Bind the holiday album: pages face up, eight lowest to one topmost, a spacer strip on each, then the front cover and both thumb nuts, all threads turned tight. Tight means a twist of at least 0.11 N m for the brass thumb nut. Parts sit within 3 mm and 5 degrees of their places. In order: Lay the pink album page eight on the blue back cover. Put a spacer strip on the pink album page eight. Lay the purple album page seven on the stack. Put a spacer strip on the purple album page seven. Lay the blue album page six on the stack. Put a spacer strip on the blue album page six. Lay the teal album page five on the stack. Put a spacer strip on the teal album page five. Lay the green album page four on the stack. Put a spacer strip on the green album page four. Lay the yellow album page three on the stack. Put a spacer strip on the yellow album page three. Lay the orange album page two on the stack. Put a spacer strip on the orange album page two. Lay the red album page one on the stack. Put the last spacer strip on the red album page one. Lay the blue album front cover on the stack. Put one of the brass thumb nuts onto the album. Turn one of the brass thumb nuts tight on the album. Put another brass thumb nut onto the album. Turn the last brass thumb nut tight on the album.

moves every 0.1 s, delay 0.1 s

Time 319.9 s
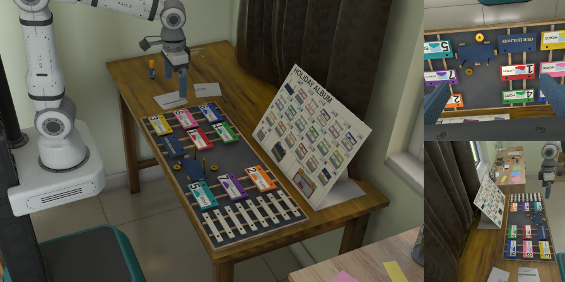C537 R474704593500600500460500592110e383624582

hold
R500504504500494500500
R501511511500484500500
R502520520500475500500
R503528529500471500460
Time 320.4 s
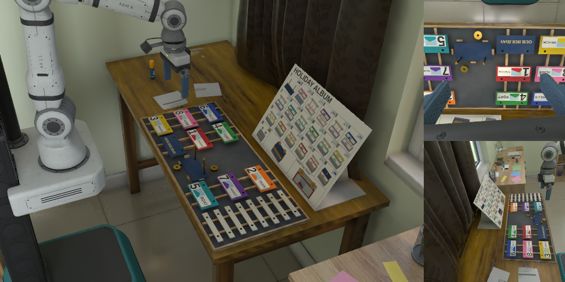C537 R474708597500600500444500583110e385624582

R503534534500469500460
R503536536500468500466
R503536536501467500500
R503536537501467500500
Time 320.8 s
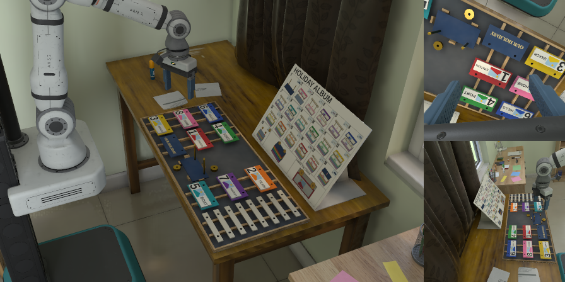C537 R476722611500600500414500551075e394625586

R504537537500467500500
R504537536500467500500
R504537535501467500500
R503538534501468500500
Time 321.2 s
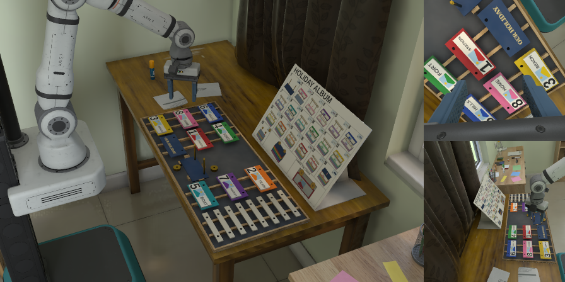C537 R477737625500600500400500507068e406628593

R503539533501469500500
R503541532500471500500
R503542530501477500500
R503544529501484500500
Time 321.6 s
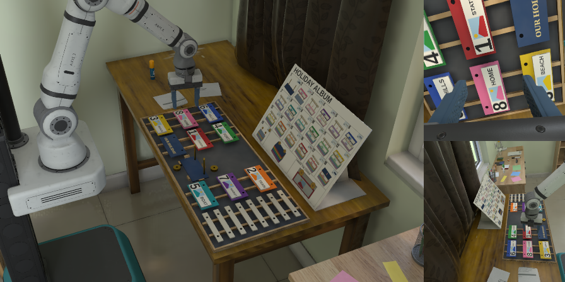C537 R479754638499600500405499468068e418634603

R502540524501492499500
R502532519500497499500
R501519511
hold
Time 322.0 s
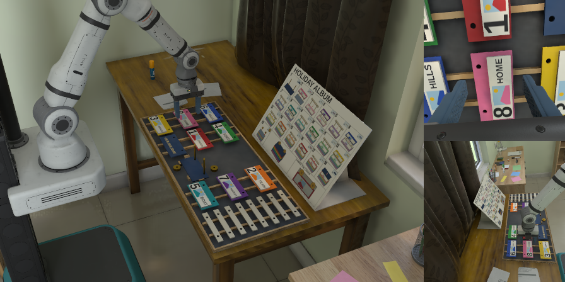C537 R480767646500600499408500461068e426640611

hold
hold
R500500500
R500502500
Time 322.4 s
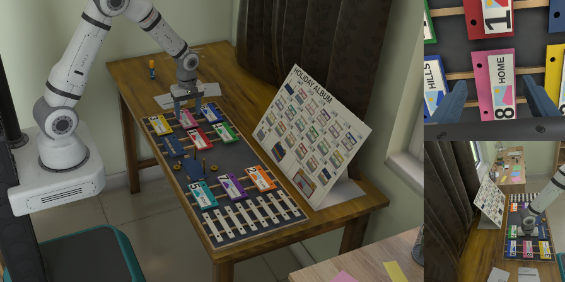C537 R480767646500600500408500461068e427640611

R499511501
R498519501
R499518501
R500510500
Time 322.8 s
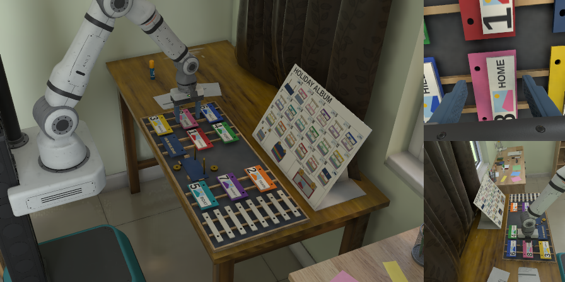C537 R479773647500600500408500461068e429642614

R500504500
hold
hold
R500499500500500500475
hold
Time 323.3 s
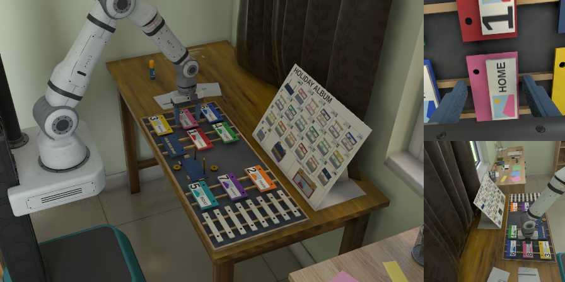C537 R479774647500600500408500461068e430643614

hold
R500500500
hold
hold
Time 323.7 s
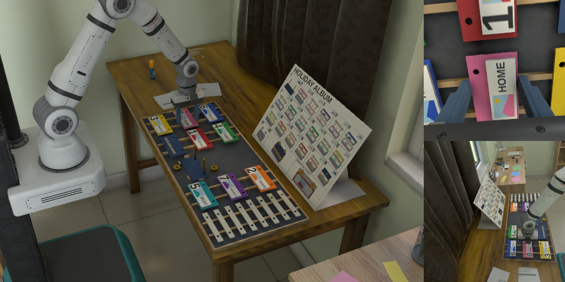C537 R479774647500600500408500461057e430643614

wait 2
R500493500
R500486497
R501480483
R502480466
R503480452
